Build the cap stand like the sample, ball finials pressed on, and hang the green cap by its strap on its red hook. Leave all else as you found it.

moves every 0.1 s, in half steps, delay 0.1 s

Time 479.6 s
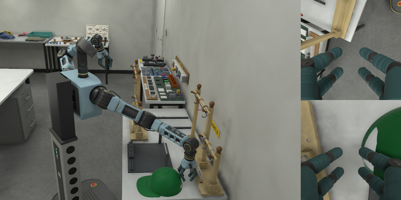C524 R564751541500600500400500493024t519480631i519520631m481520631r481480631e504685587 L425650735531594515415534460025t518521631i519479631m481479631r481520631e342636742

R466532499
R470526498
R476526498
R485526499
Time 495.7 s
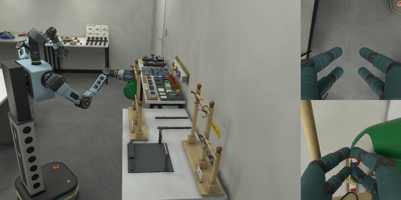C524 R477674740598517511483599498000t518493632i519507632m481508632r481494633e386704680 L324650790530594517418534454025t518521631i519479631m481479631r481520631e241636791

hold
hold
hold
hold
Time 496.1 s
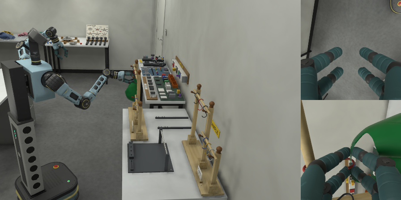C524 R477676739598517511483599498000t518493632i519507632m481508632r481494633e385705679 L324650790530594517418535454025t518521631i519479631m481479631r481520631e241636791

hold
hold
hold
hold
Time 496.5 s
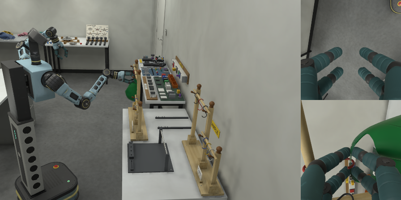C524 R477676739598517511483599498000t518493632i519507632m481508632r481493633e385705679 L324650790530594517418534454025t518521631i519479631m481479631r481520631e241636791

hold
hold
hold
Rt500519490
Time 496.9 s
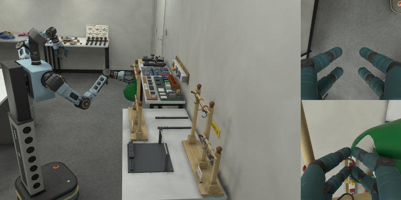C524 R477676739598517511483599498000t518494632i519507632m481508632r481494633e385705679 L324650790530594517418534454025t518521631i519479631m481479631r481520631e241636791

R499500498t500518491i500474485m500473485r500529483
Rt500509495i500484491m500484491r500517490
R499502498t500495498i500501497m500501497r500499496
Rt500488499i500511499m500511499r500488498
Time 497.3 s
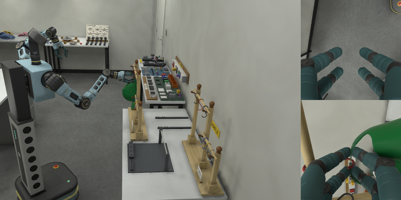C524 R477676740598517511483599498000t518494632i519507632m481508632r481493633e385705679 L324650790530594517418534454025t518521631i519479631m481479631r481520631e241636791

R501504497t500487499i500513499m500512499r500487498
Ri500513500m500512500r500487499
R499502496t500496501i500507500m500506500r500494500
R499508496i500501500m500501500r500499500
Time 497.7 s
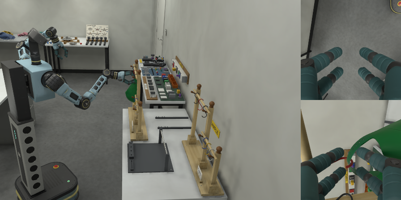C524 R477676740598517511483599498021t518481630i519518631m481518631r481482631e385705679 L324650790530594517418534454025t518521631i519479631m481479631r481520631e241636791

R495514498t500501500
R486514496t500501500
R477512495
R466506493
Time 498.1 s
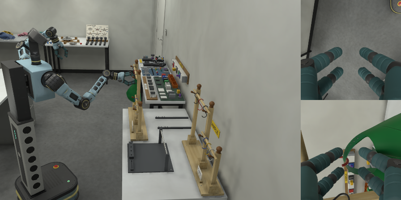C524 R476678740598517511483599498022t518481631i519520631m481519631r481481631e384706678 L324650790530594517418534454025t518521631i519479631m481479631r481520631e241636791

R457500492
R442492490
R431484490
R420476488e470516498
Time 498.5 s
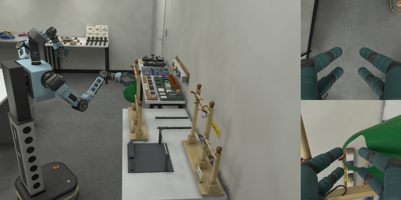C524 R470679739598517511483599498022t518481631i519519631m481519631r481481631e380709677 L324650790530594517418534454025t518521631i519479631m481479631r481520631e241636791

R411470488e468514498
R404468486e465514502
R404466486e463512504
R411468486
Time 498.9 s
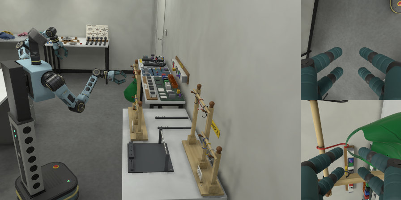C524 R455674738598517511483599498022t518481631i519519631m481519631r481481631e375711677 L324650790530594517418534454025t518521631i519479631m481479631r481520631e241636791

R428474489
R455484492
R479492495
hold
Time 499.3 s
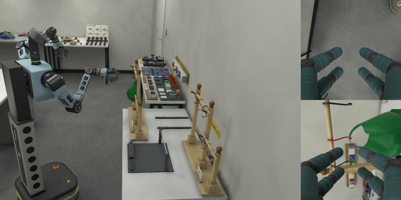C524 R443670736598517511483599498022t518481631i519519631m481519631r481481631e369713678 L323650790530594517418534454025t518521631i519479631m481479631r481520631e241636791

hold
hold
hold
hold
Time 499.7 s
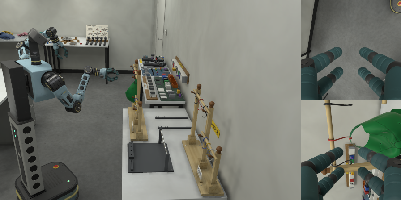C524 R442670736598517511483599498022t518481631i519519631m481519631r481481631e369713678 L324650790530594517418534454025t518521631i519479631m481479631r481520631e241636791

hold
hold
hold
hold
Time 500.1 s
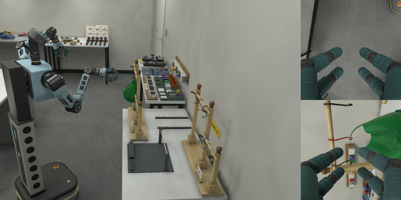C524 R442670736598517511483599498022t518481631i519519631m481519631r481481631e369713678 L324650790530594517418534454025t518521631i519479631m481479631r481520631e241636791

hold
hold
hold
hold
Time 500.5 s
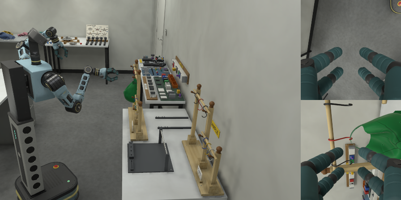C524 R442670736598517511483599498022t518481631i519519631m481519631r481481631e369713678 L324650790530594517418534454025t518521631i519479631m481479631r481520631e241636791

hold
hold
hold
hold
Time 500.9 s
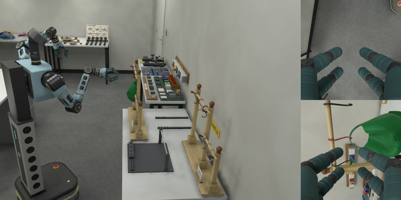C524 R442670736598517511483599498022t518481631i519519631m481519631r481481631e369713678 L324650790530594517418534454025t518521631i519479631m481479631r481520631e241636791

hold
hold
hold
hold
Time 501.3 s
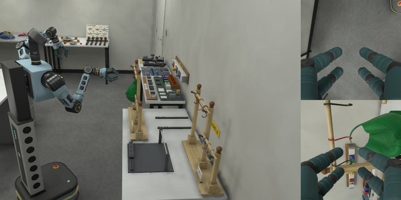C524 R442670736598517511483599498022t518481631i519519631m481519631r481481631e369713678 L324650790530594517418534454025t518521631i519479631m481479631r481520631e241636791

hold
hold
hold
hold
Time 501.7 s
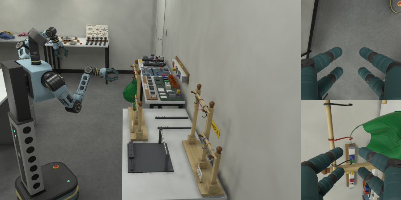C524 R442670736598517511483599498022t518481631i519519631m481519631r481481631e369713678 L324650790530594517418534454025t518521631i519479631m481479631r481520631e241636791

hold
hold
hold
hold
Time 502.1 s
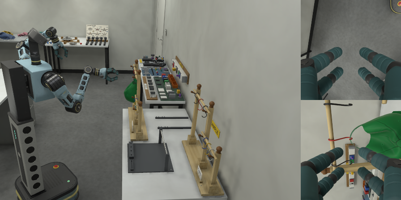C524 R442670736598517511483599498022t518481631i519519631m481519631r481481631e369713678 L324650790530594517418534454025t518521631i519479631m481479631r481520631e241636791

hold
hold
hold
hold
